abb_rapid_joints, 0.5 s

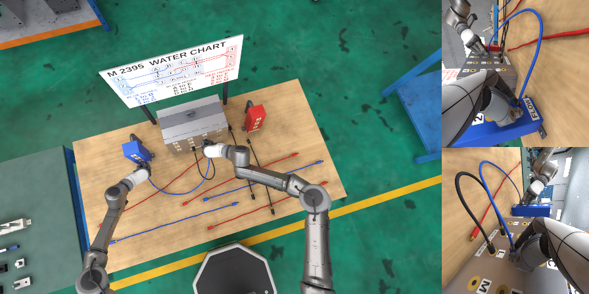R joints 79 44 -99 80 49 -4 -15, 843 -93 120, 74 2 -67, -2 100 0, 0, tips 18 45 132, 17 70 137, 7 49 67, -11 47 60. L joints 66 51 -95 61 5 20 19, 843 251 60, 74 -1 -67, 1 100 0, 1, tips 17 -40 133, 17 -65 135, 7 -49 67, -11 -47 60. Torso joints 733. Base. Camera 509 -47 1350, 23 -8 -97, -30 -95 1
T_ROB_R: MoveAbsJ [78.6,44.1,-98.6,79.6,48.9,-4.1,-15.3], vmax, fine, tool0;
T_ROB_R: g_MoveTo 0.0;
T_ROB_R: Set_thumb [17.9,45.5,131.8];
T_ROB_R: Set_index [16.6,69.9,136.9];
T_ROB_R: Set_middle [7.4,48.7,67.2];
T_ROB_R: Set_ring [-11.0,47.1,59.8];
T_ROB_L: MoveAbsJ [66.1,50.5,-95.2,60.9,4.6,20.4,18.8], vmax, fine, tool0;
T_ROB_L: g_MoveTo 0.6;
T_ROB_L: Set_thumb [16.9,-40.4,133.4];
T_ROB_L: Set_index [17.0,-65.0,135.4];
T_ROB_L: Set_middle [7.3,-49.2,67.3];
T_ROB_L: Set_ring [-10.9,-47.1,59.8];
Set_torso [733.3];
Set_base [0.0,0.0,0.0];

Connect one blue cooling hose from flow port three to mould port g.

T_ROB_R: MoveAbsJ [79.7,43.6,-100.7,78.4,50.6,-2.2,-15.3], vmax, fine, tool0;
T_ROB_R: Set_thumb [17.5,44.3,132.2];
T_ROB_R: Set_index [16.8,71.5,137.1];
T_ROB_R: Set_middle [7.4,49.3,66.4];
T_ROB_R: Set_ring [-11.0,47.2,59.8];
T_ROB_L: MoveAbsJ [66.4,50.1,-95.5,60.0,4.7,20.9,19.0], vmax, fine, tool0;
T_ROB_L: g_MoveTo 2.0;
T_ROB_L: Set_thumb [16.9,-39.3,133.5];
T_ROB_L: Set_index [16.5,-66.0,135.6];
T_ROB_L: Set_middle [6.4,-49.2,66.8];
T_ROB_L: Set_ring [-11.0,-47.3,59.7];
Set_base [-0.3,0.0,0.0];
